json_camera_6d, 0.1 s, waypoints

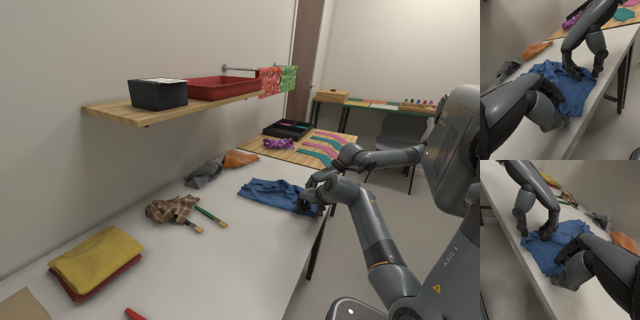R 326 154 886, -8 95 29, -100 -8 -1, 24, tips 17 26 124, 25 65 125, 6 68 124, -15 69 121. L 270 192 804, 10 83 54, 47 44 -76, 27, tips 16 -25 123, 25 -69 124, 6 -68 124, -14 -67 121. Base. Camera 1317, 2 -90 -43
{"right": {"position": [0.326, 0.154, 0.886], "rotation": [-0.016, 0.288, -0.957, -0.997, -0.081, -0.008], "gripper": 0.024, "thumb": [0.017, 0.026, 0.124], "index": [0.025, 0.065, 0.125], "middle": [0.006, 0.068, 0.124], "ring": [-0.015, 0.069, 0.121]}, "left": {"position": [0.270, 0.192, 0.804], "rotation": [0.875, -0.335, 0.350, 0.474, 0.439, -0.764], "gripper": 0.027, "thumb": [0.016, -0.025, 0.123], "index": [0.025, -0.069, 0.124], "middle": [0.006, -0.068, 0.124], "ring": [-0.014, -0.067, 0.121]}, "base": [0.000, 0.000, 0.000]}

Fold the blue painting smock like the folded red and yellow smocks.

{"right": {"position": [0.327, 0.157, 0.887], "rotation": [-0.018, 0.284, -0.959, -0.997, -0.073, -0.003], "gripper": 0.018, "thumb": [0.017, 0.029, 0.124], "index": [0.024, 0.060, 0.125], "middle": [0.006, 0.065, 0.125], "ring": [-0.015, 0.065, 0.121]}, "left": {"position": [0.270, 0.193, 0.804], "rotation": [0.876, -0.330, 0.353, 0.473, 0.438, -0.764], "gripper": 0.022, "thumb": [0.016, -0.027, 0.123], "index": [0.026, -0.066, 0.124], "middle": [0.006, -0.065, 0.124], "ring": [-0.014, -0.063, 0.121]}, "base": [0.000, 0.000, 0.000]}
